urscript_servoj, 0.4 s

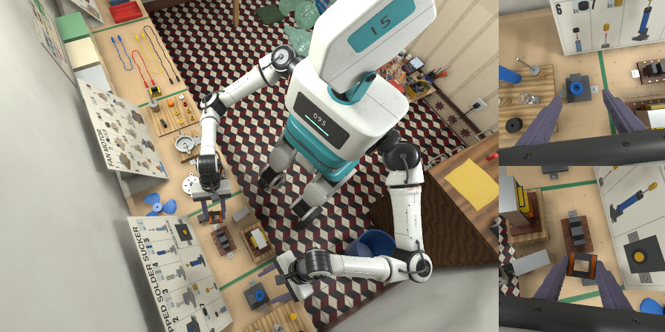R joints 53 24 -52 93 -122 85 -4, 537 -50 886, 22 34 -91, 83 -56 0, 50. L joints 55 51 -51 105 -121 82 30, 557 256 930, 42 -10 -90, -24 -97 0, 76. Torso joints 377. Camera 647 179 1887, -31 -27 -91, -74 67 6
servoj([0.9219, 0.4230, -0.9118, 1.6274, -2.1340, 1.4788, -0.0744]) # right
rq_move(156) # right
servoj([0.9613, 0.8956, -0.8956, 1.8382, -2.1142, 1.4358, 0.5210]) # left
rq_move(103) # left
set_torso([0.377])

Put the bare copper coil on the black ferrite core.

servoj([1.0368, 0.2147, -0.9407, 1.2937, -2.0459, 1.4560, -0.4427]) # right
rq_move(178) # right
servoj([0.9610, 0.8961, -0.8952, 1.8388, -2.1133, 1.4353, 0.5208]) # left
